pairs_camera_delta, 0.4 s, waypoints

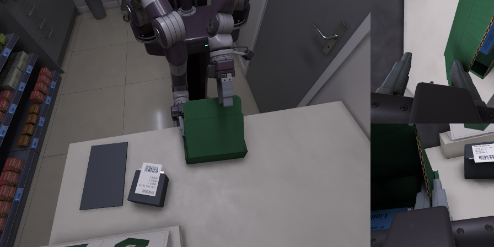R 1 41 724, 11 91 -40, -99 13 2, 6. L 129 -73 583, 13 96 25, 0 -25 97, 64. Base. Camera 1605, -9 -49 -87

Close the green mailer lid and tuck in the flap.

R: position x=+0 y=-1 z=+0 rotation rx=+0.0 ry=+0.0 rz=+0.2 grip=-6 | L: position x=+1 y=+2 z=+44 rotation rx=+0.5 ry=-0.2 rz=+0.1 | base forward=+0 left=+0 turn_left=+0.0
